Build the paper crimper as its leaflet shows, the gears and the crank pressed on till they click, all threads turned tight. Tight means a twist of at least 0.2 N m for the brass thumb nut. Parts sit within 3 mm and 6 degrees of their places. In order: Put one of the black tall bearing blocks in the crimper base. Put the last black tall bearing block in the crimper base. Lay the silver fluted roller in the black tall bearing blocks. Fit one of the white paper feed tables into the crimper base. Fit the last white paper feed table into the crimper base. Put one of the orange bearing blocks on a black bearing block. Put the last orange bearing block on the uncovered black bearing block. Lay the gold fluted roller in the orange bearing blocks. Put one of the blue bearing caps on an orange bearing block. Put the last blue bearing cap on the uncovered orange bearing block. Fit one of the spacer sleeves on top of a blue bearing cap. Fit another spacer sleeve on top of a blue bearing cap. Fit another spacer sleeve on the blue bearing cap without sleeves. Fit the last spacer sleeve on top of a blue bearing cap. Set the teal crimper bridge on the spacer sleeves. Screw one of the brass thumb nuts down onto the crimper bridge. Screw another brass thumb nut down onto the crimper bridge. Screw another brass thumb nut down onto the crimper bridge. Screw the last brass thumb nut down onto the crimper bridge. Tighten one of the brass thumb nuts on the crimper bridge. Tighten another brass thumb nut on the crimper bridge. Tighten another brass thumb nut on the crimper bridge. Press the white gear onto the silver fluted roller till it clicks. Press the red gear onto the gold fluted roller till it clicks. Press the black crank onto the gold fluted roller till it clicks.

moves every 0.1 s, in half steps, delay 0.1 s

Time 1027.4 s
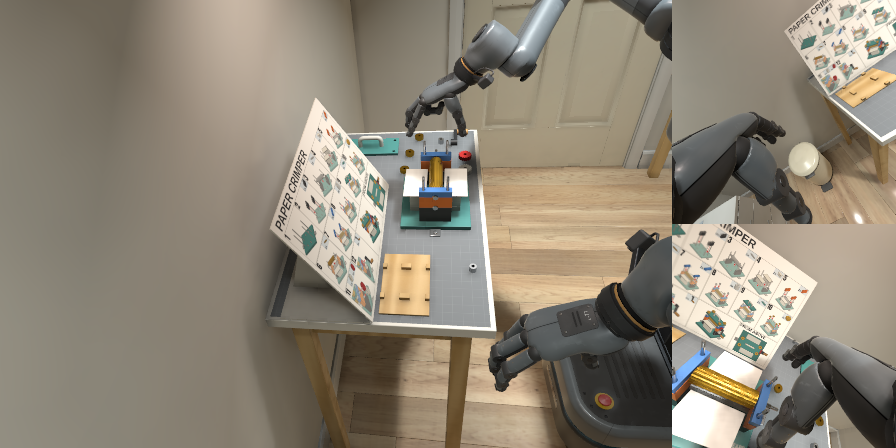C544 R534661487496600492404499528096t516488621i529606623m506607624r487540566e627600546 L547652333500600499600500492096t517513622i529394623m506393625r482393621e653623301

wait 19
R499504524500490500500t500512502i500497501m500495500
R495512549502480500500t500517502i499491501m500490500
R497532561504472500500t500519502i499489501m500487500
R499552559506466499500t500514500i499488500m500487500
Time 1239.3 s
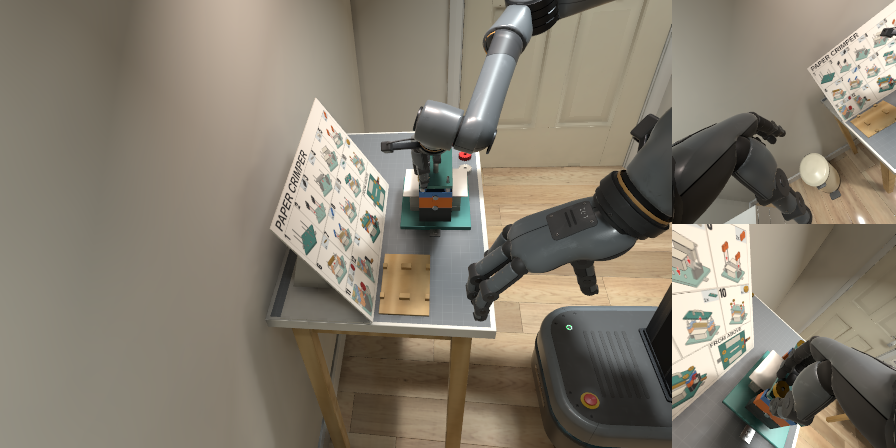C544 R522666454500600500504500600030t516523624i526569625m506570624r487542561e581599493 L538612333500600499600500491096t517513622i529394623m506393625r482393621e643583302

R500500500500488500500r500499505
R500496500500448500500r500499504e500478540
R500494500500414500500
R502496502500400500500r500500502
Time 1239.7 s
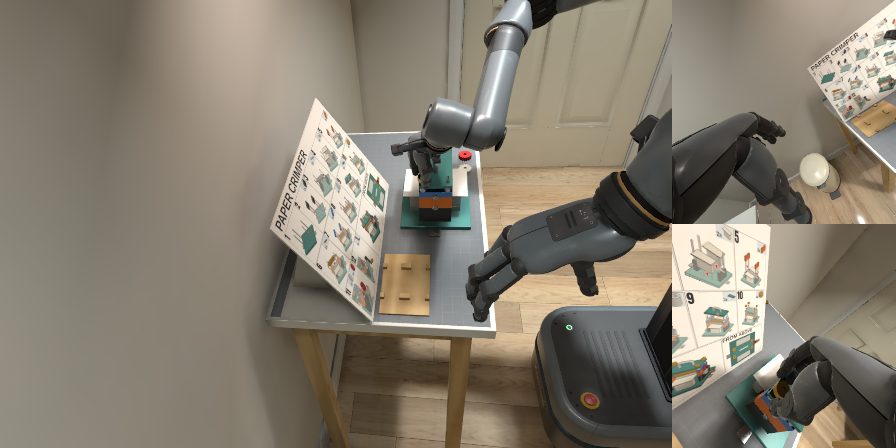C544 R522665454500600500479500598030t517523624i526570625m506571624r487541565e581597497 L538612333500600500600500491096t517513622i529394623m506393625r482393621e643583302

R504500502500396500500e520462584
R502500500500396500500
R500500498500398500500
R502500500498398500500e535466575
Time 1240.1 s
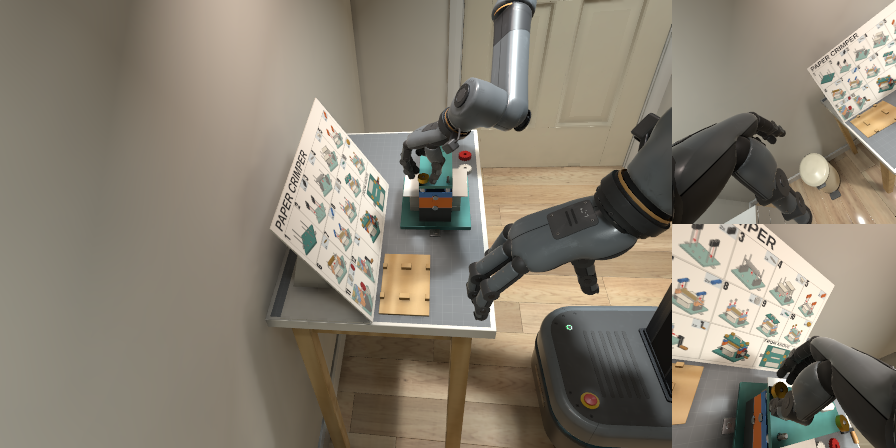C544 R522665454500600501417499555030t517523624i526570625m506571624r487541567e585590514 L538612334500600499600500491096t517513622i529394623m506393625r482393621e643583302

R502500502498398498500
R500496502499398494500
R498496500501402490500e519454528
R496494498502416486500
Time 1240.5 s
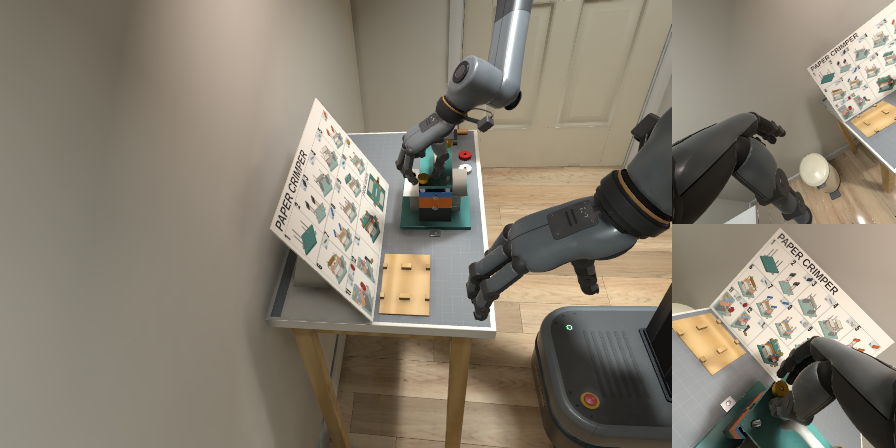C544 R523665454504600502404504474030t517523624i526570625m506571624r487541567e592580528 L538611334500600499600500491096t517513622i529394623m506393625r482393621e643583302

R496492498504428483500e485430472
R496494498506434485500
R496492498505434493500
R500496498502434498500
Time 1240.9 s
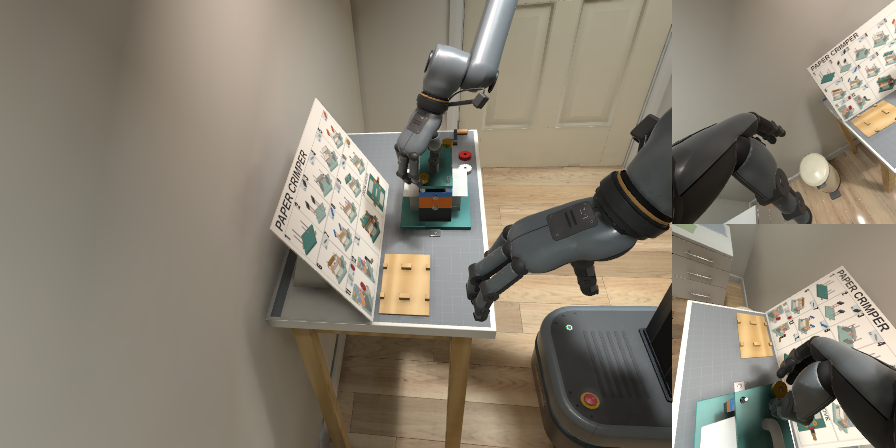C544 R522664453510599509426514434030t517523624i526570625m506571624r487541567e590570523 L538612333500600499600500491096t517513622i529394623m506393625r482393621e643583302

R502500500498432500500e501544510
R502502502492428503500e509592527
R503506506485422506500e513612523
R501508508482416504500e508612497
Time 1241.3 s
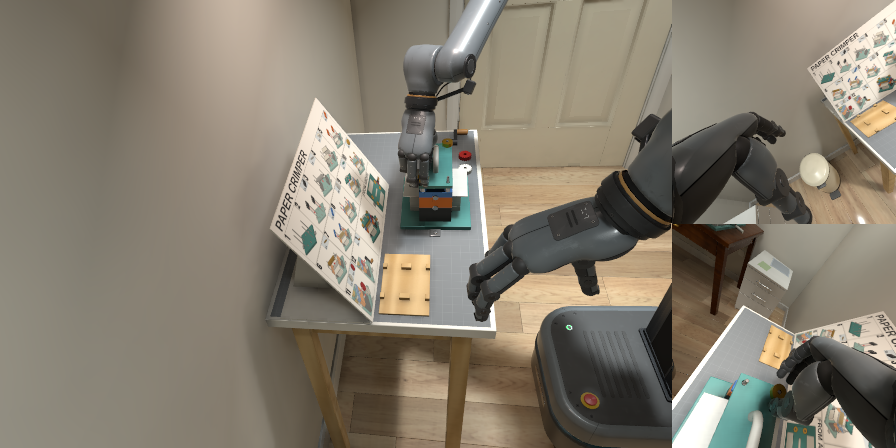C544 R522664453502600508475508403030t517523624i526570625m506571624r487541567e590584525 L538612333500600499600500491096t517513622i529394623m506393625r482393621e643583302

R501510506486406502500
R500510502490418499500
R500502496494456501500
hold
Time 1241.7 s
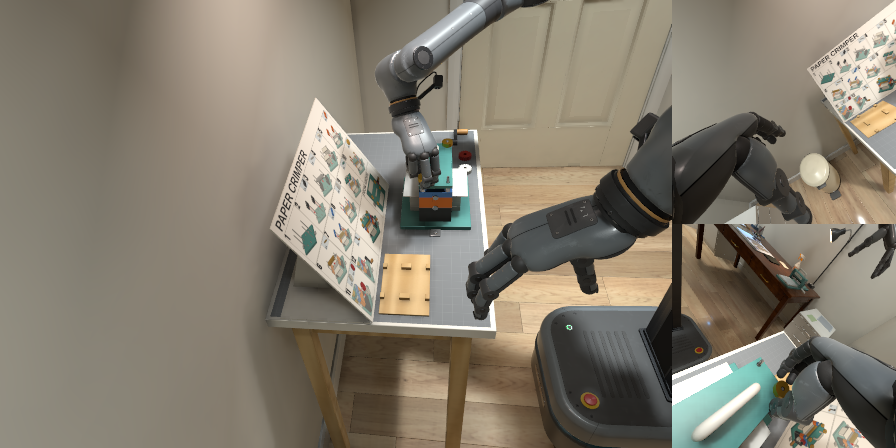C544 R523666454501600499526499403030t517523624i526570625m506571624r487541567e588596518 L538612334500600499600500491096t517513622i529394623m506393625r482393621e644582302

R500498502502498500500
hold
hold
Rt500506500i499494500m500495500
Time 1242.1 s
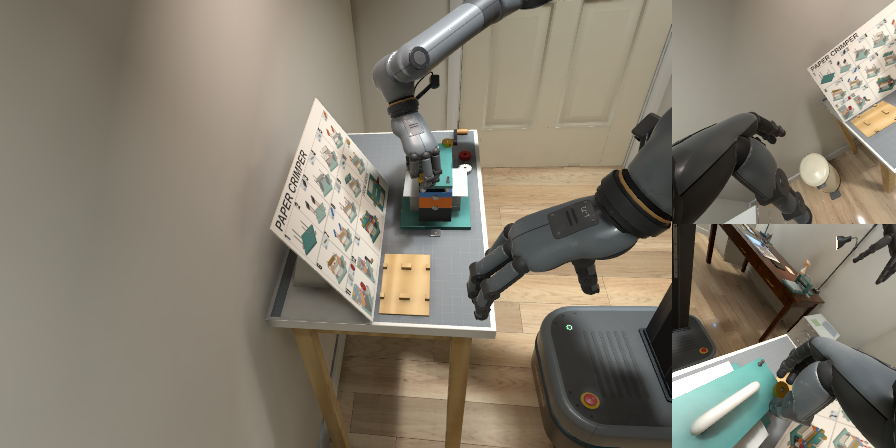C544 R523666454501600500528500404030t517523624i526570625m506571624r487541567e587596516 L538611334500600499600500491096t517513622i529394623m506393625r482393621e644582302

hold
Rt500506500i499494500
Rt500500499i499494500m500495500
Ri499494499m500495500
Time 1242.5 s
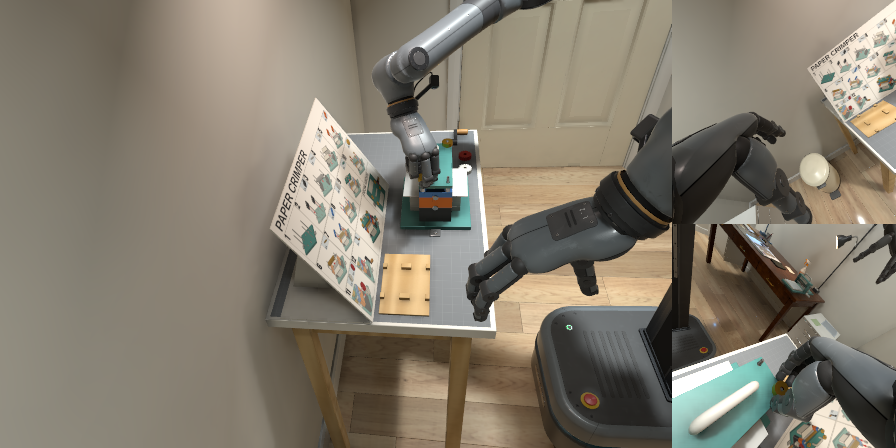C544 R523666454500600500528500404021t517527624i525564625m506566624r487541567e587596516 L538612333500600499600500491096t517513622i529394623m506393625r482393621e644582302

Ri500499499m500495500
Rm500495500
Rt500502500i500497500m500499500
Rt501507499i499494499m500499499r500500499
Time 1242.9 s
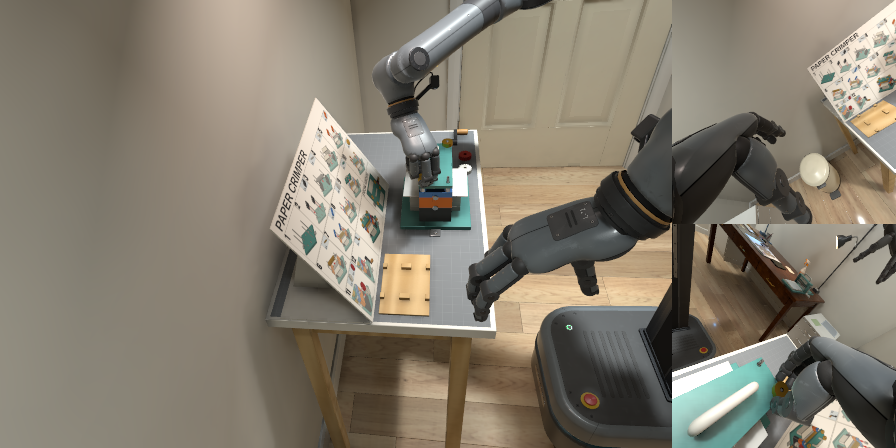C544 R523666454500600500528500404019t517526623i525563624m506561625r487541567e587596516 L538612333500600499600500491096t517513622i529394623m506393625r482393621e644582302

Rt501510498i499493498m500497498r500500497
R500500502502520502500
R498502502504560502500i499493498m500496498r500500497
R498500502506586499500r500500497e531468563
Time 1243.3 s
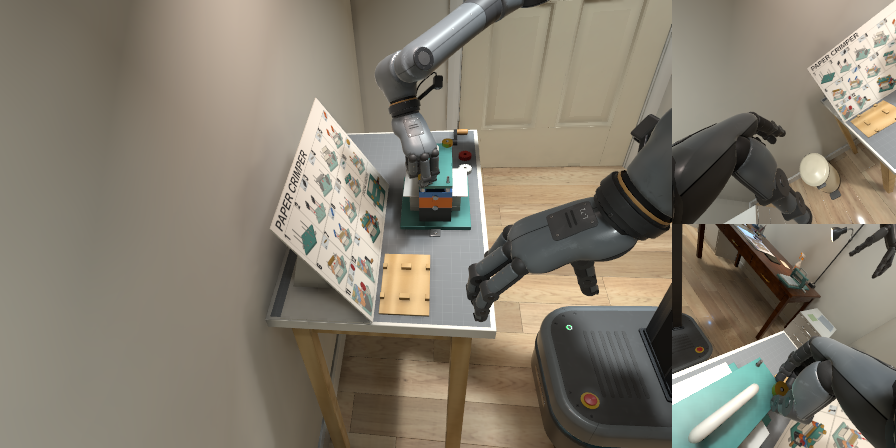C544 R522666454500600501517501401017t517528623i525561625m506561624r487541564e588596518 L538612333500600499600500491096t517513622i529394623m506393625r482393621e644582302

R498500502506586499500t501510498m500496498r500500497e519448546
R498502502508578499500t501511498i499491498m500495498r500500497
R498502502506574499500t502512497i499491497m500494498r500500497
R498502502502570500500e508466513
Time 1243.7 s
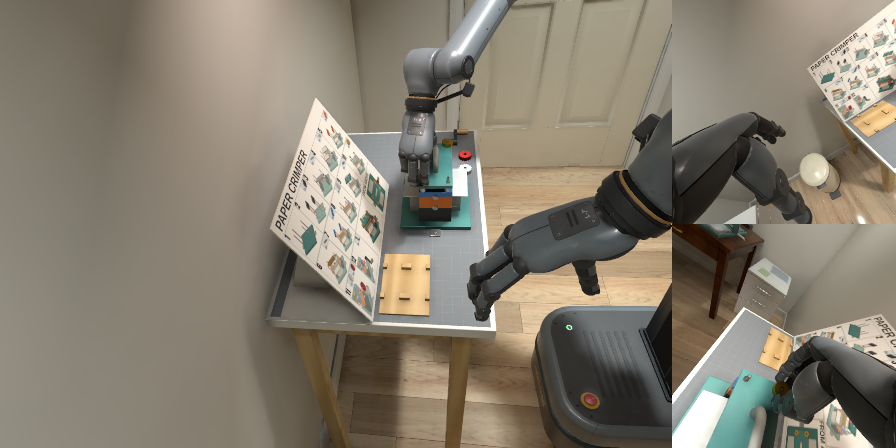C544 R522666454503600506457507410017t516528623i525561625m506561624r487541561e592587528 L538612333500600499600500491096t517513622i529394623m506393625r482393621e644583302

R500502502500570500500r500501497
R500502504498574502500
R500502504497580506500
R502502502497586508500r500501499
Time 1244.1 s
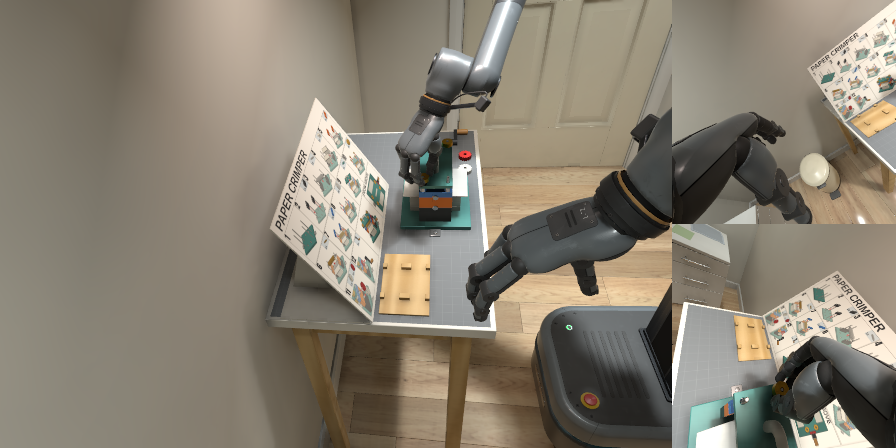C544 R522666454505600503417506444016t516528623i525561625m506561624r487542557e594585531 L538612333500600499600500491096t517513622i529394623m506393625r482393621e644583302

R502502502497596508500e499550488
R500502502499602506500
R500502500500604504500
R498500500502606502500e464540428
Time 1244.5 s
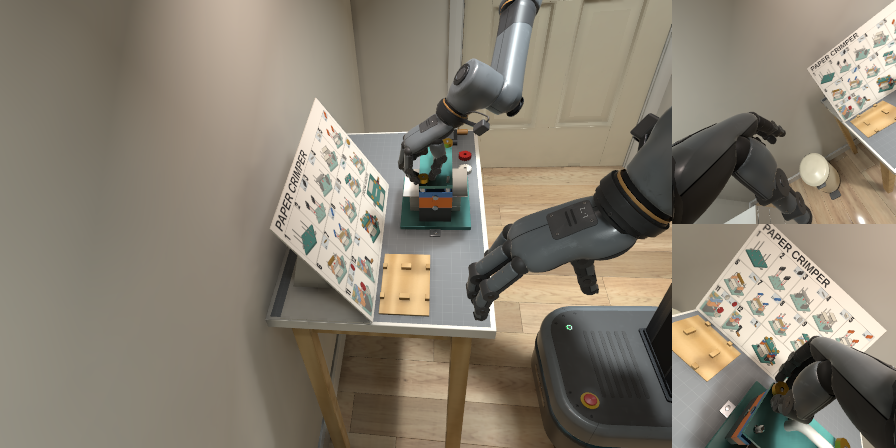C544 R522666454500600499402501521016t516528623i525561625m506561624r486542557e593598526 L538612334500600499600500491096t517513622i529394623m506393625r482393621e643583302

R498500500502606500500
R498500500502604500500
R500500500502604500500e474532410
R500500500502604498500
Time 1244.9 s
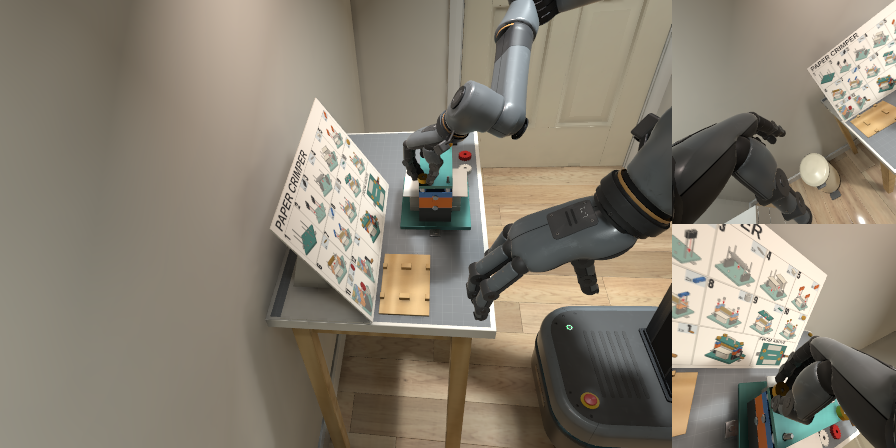C544 R522666454499600499438500578016t516527623i525560624m506561624r486542557e588604513 L538612334500600499600500491096t517513622i529394623m506393625r482393621e643583302

R498500500502604498500
R500500500502592498500e485504417
R500500500502554498500
hold
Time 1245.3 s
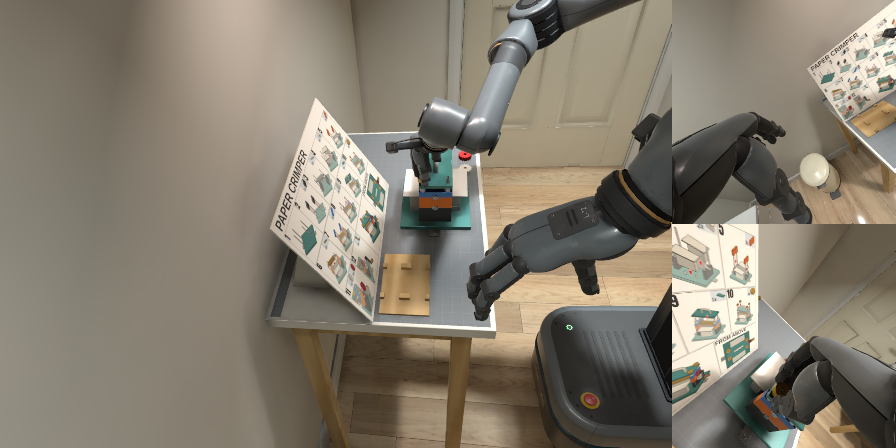C544 R522666454500600500501500600016t515528623i525560624m506561624r486542557e584608495 L538612333500600499600500491096t517513622i529394623m506393625r482393621e643583302

R500500498500502500500
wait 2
Rt503509498i500496499m500496498
Rt501502500i500499500m500499500
Rt500499500i500501500m500501500
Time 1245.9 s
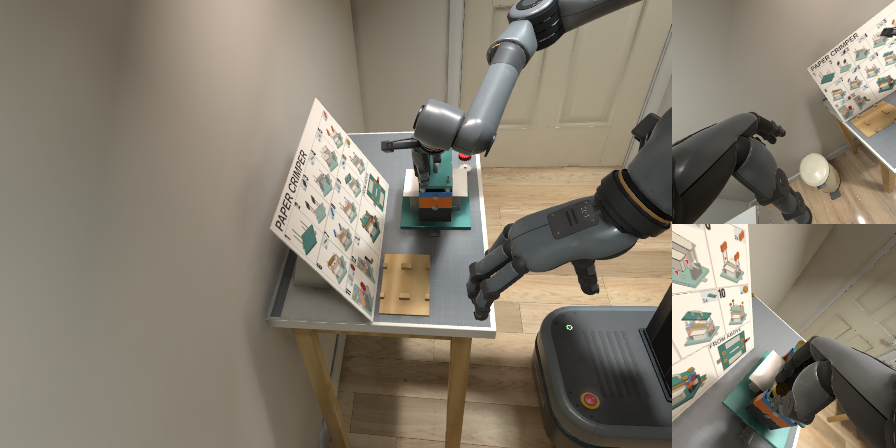C544 R522666454499600500504500600017t515528623i525561625m506561624r486542557e584608493 L538612333500600499600500491096t517513622i529394623m506393625r482393621e643583302

Rt500498500i500501500m500501500
Rt500498500i500502500m500502500
Rt500497500i500502500m500502500
R500500500t501496500i501508500m500507500r500499502
Rt501498500m500508499r500499505
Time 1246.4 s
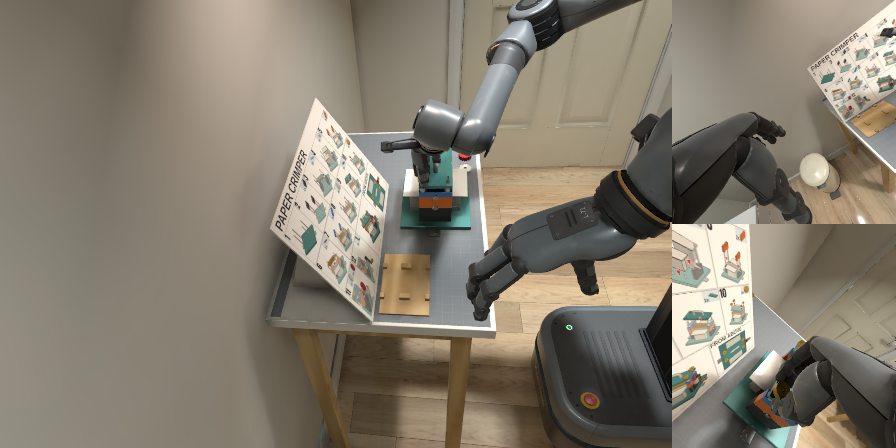C544 R522666454500600500504500600023t515524623i525564625m506565625r486542557e584608492 L538612333500600499600500491096t517513622i529394623m506393625r482393621e643583302

Rm500506500r500498506
Rt501501500i500502500m500502500r500498506
R500498500500488500500m500499500r500499505
R500496500500448500500
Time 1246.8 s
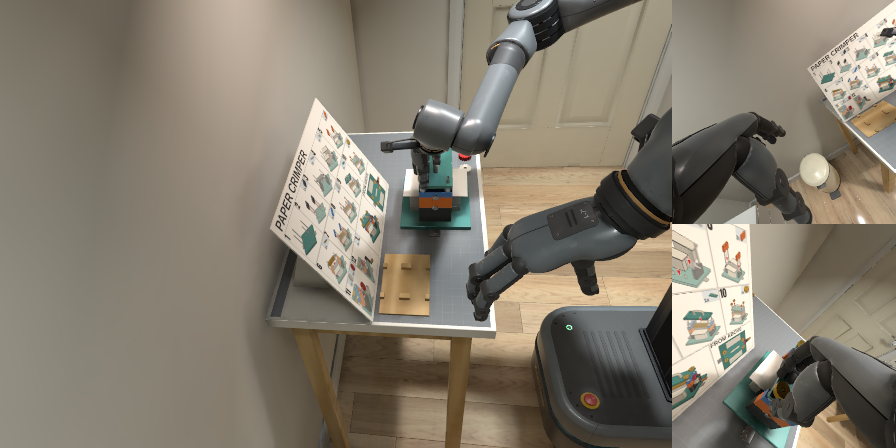C544 R522666454500600500503500600031t516523623i526570625m506571625r487540564e584608492 L538612333500600499600500491096t517513622i529394623m506393625r482393621e644583302

R502496500500412500500m500499500e507476578
R502498502500400500500r500500501
R502498502500398500500
R502500500500398500500e524464586
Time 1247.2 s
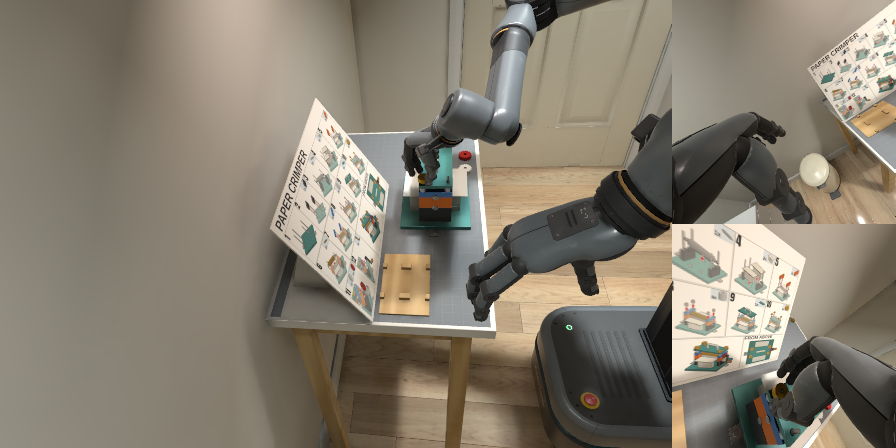C544 R522665454500600500444500583030t516523623i526570625m506570624r487540566e585603506 L538612333500600499600500491096t517513622i529394623m506393625r482393621e644583302

R502500498500398500500
R502500498500398500500
R502500500498396498500e536464570
R500498502497396494500
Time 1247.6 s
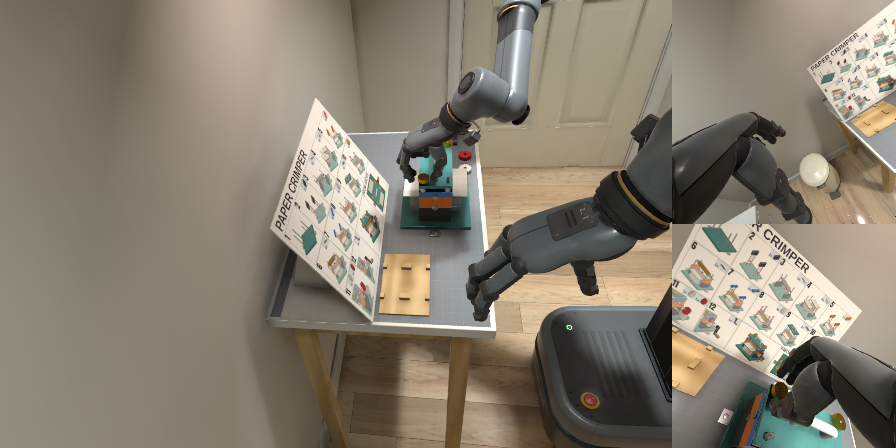C544 R522666454500600501401500511030t516523623i526570625m506570624r487540566e593594527 L538612333500600500600500491096t517513622i529394623m506393625r482393621e644583302

R498496500501400488500
R496492498504410485500e497442506
R494492497506418483500e480432482
R496492496506422485500e477440472
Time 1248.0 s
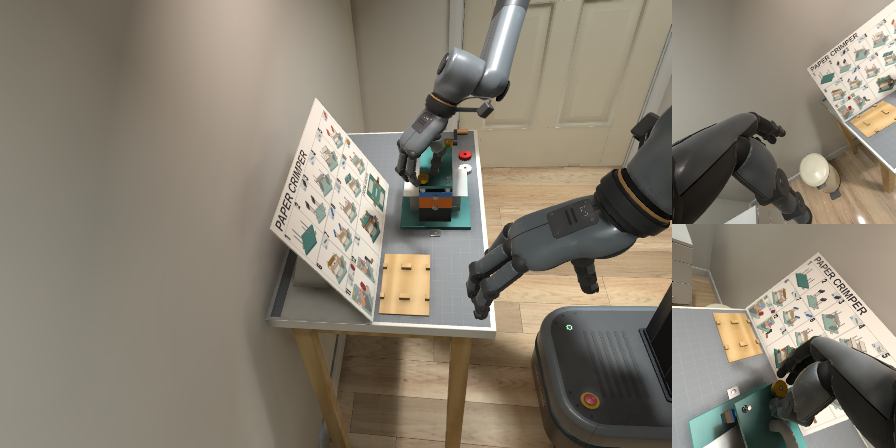C544 R522665454507600506413509451030t516524623i526570625m506570624r487540566e594586530 L538612334500600499600500491096t517513622i529394623m506393625r482393621e643583302

R498492498503422494500
R502498500500420500500
R504502502492420503500e500542498
R502504502484420504500e508580503
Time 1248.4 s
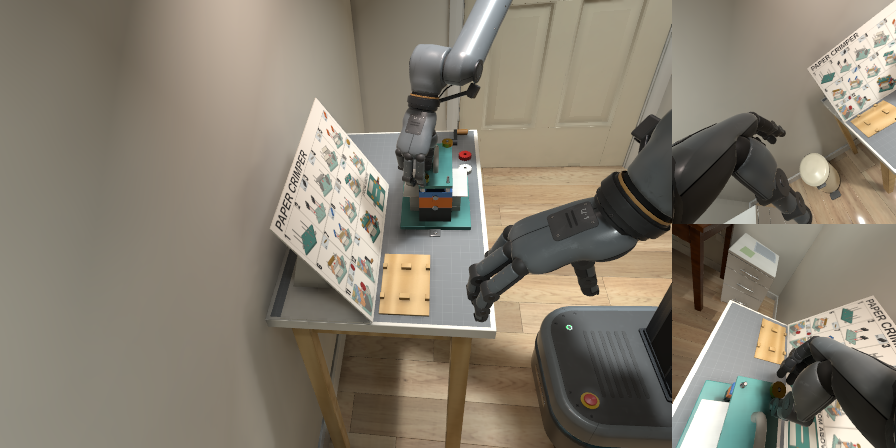C544 R522664453506599512455513412030t516524623i526570625m506570624r487540566e590579525 L538612333500600499600500491096t517513622i529394623m506393625r482393621e644582302

R501508506482416504500e500590486
R499510506484406502500
R502510502490418499500
R502504498496456498500
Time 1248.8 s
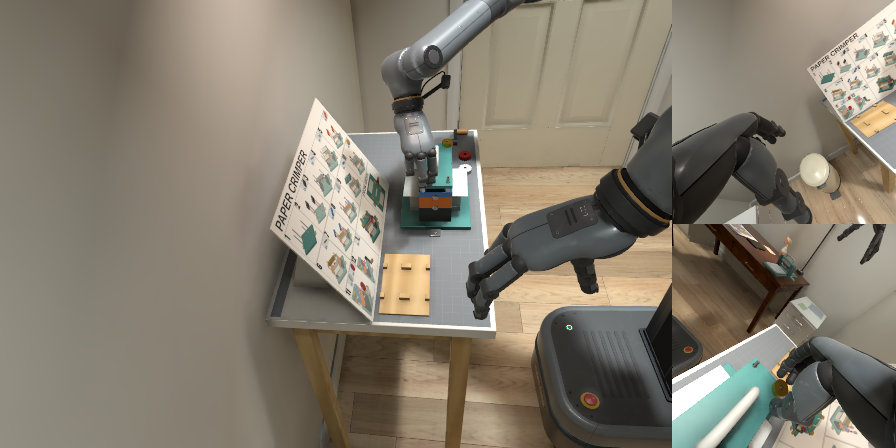C544 R522666454500600501517501401030t516524623i526570625m506570624r487540566e590595522 L538611334500600499600500491096t517513622i529394623m506393625r482393621e643583302

R500500500500486500500
hold
hold
Rt500504500i499494500m500495500
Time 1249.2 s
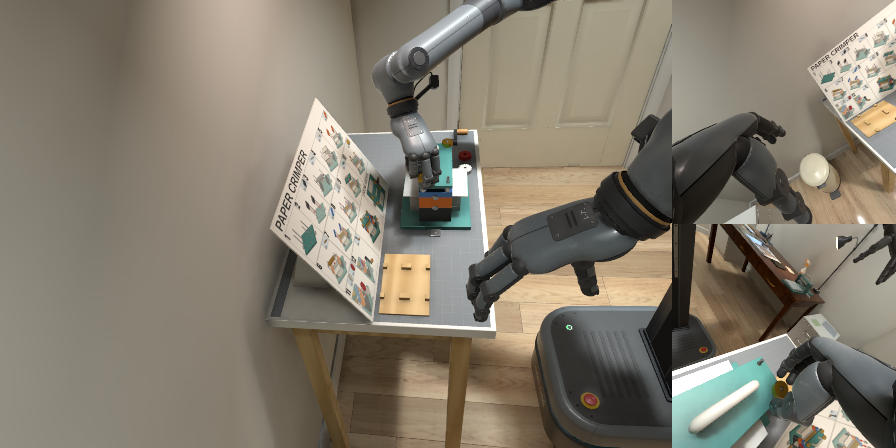C544 R522666454500600500529500404030t516524623i526570625m506570624r487540566e587597516 L538612333500600499600500491096t517513622i529394623m506393625r482393621e644583302

hold
Ri499494499m500495500
Rt500503500i499493499m500495500
Rt500503500i500499500m500495500
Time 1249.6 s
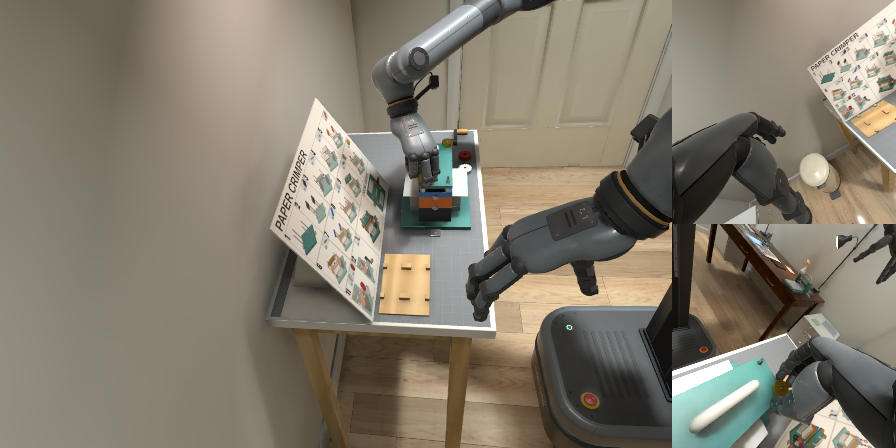C544 R522666454500600500528500404021t516527623i525564625m506564625r487540566e587597516 L538612333500600499600500491096t517513622i529394623m506393625r482393621e643583302

Rt500498500m500495500
Rt501502499i500498499m500499499
Rt501507498i500495498m500498498r500501499
Ri500495499m500497498r500500497
Rt501508499
R500500502502520500500i500495499m500496499r500500497
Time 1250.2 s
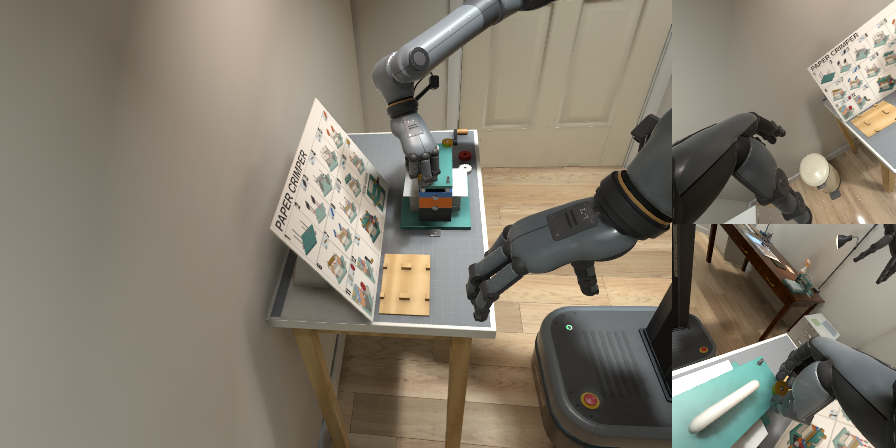C544 R522666454500600500528500404018t517528623i525564625m506563624r487540565e587597516 L538612333500600499600500491096t517513622i529394623m506393625r482393621e644583302

R502500502504560500500r500500497
R502500502506586501500t501509498i499493498m500495498r500500497e536472568
R502502502508588499500t501510497r500500497
R500502500508584499500t502512497i499492498m500494498r500500497
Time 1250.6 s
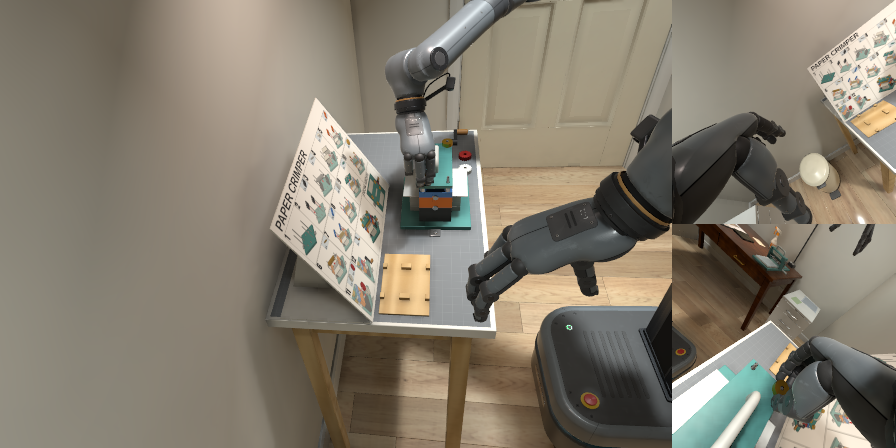C544 R522666454501600504484504401017t516529623i525564625m506562624r487540561e593592527 L538612333500600499600500491096t517513622i529394623m506393625r482393621e644582302

R500502500506580499500t502511497
R500500500502580500500r500501498e519498524
R500500502498580502500
R500502502497584506500r500501499
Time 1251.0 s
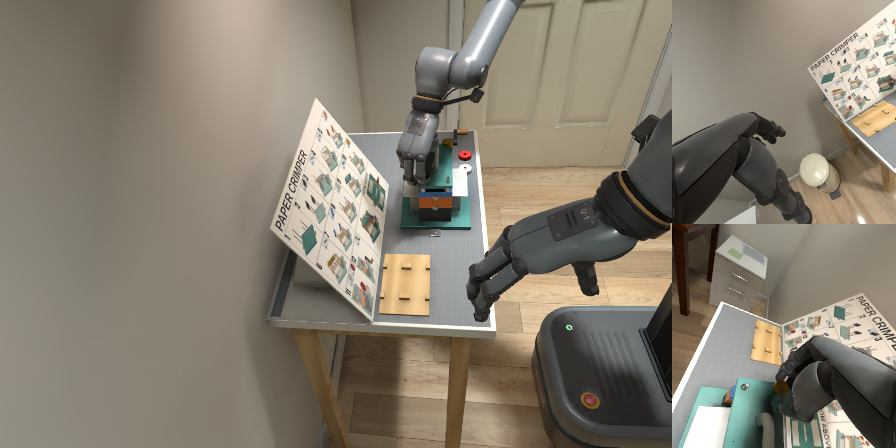C544 R522666454505600505431507428017t516529623i525563625m506562624r487541558e596591532 L538612333500600500600500491096t517513622i529394623m506393625r482393621e643583302

R502502502495590509500
R500500502497596508500r500501499
R500502500499602506500
R500502500500604504500e476546446
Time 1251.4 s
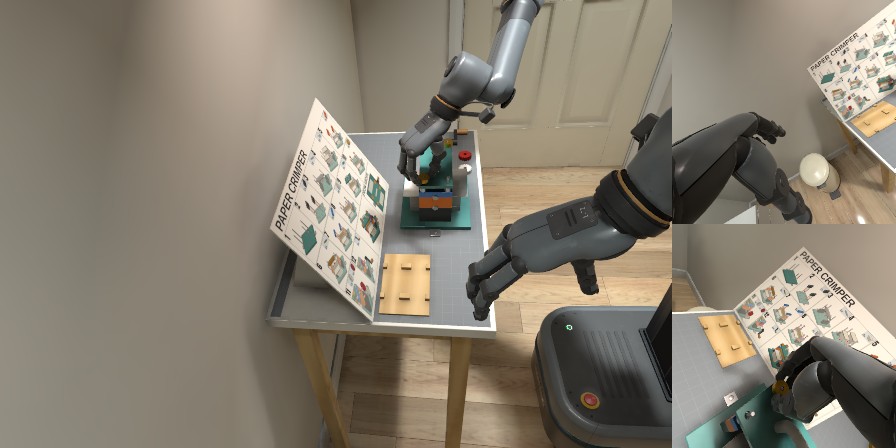C544 R522666454502600500403502478017t516529623i525563625m506562624r487542557e598600532 L538612334500600499600500491096t517513622i529394623m506393625r482393621e643583302

R498500500502604502500
R498500502502604502500
R498500502502606500500e468536409
R498500502502606500500
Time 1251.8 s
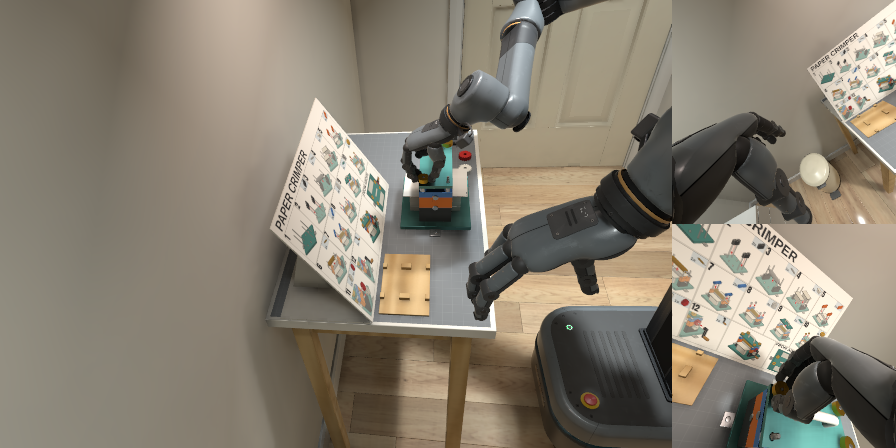C544 R522666454500600499414500552017t516528623i525562625m506561624r487542557e593609518 L538612333500600499600500491096t517513622i529394623m506393625r482393621e643583302

R498500502502604500500
R498502502502604498500t504513497r500501500e475502404
R500502502502600498500e463454422
R500500502502566498500e469450453
